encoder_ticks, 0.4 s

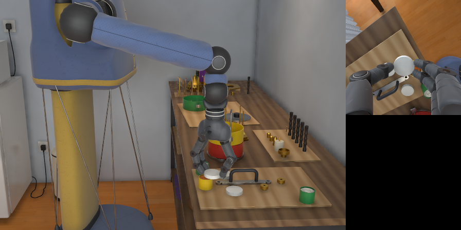R joints 104 76 -119 92 -74 3 -52, 648 -716 96, 0 0 -100, -92 38 0, 48, tips 0 -36 177, 15 35 178, -15 34 178. Torso joints 745. Base. Camera 753 -2024 677, -17 94 -29, 98 18 0
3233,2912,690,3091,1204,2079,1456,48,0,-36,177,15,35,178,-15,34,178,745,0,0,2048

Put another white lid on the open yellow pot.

3258,2913,675,3128,1193,2076,1682,33,0,-30,176,15,31,177,-15,30,177,743,0,0,2048
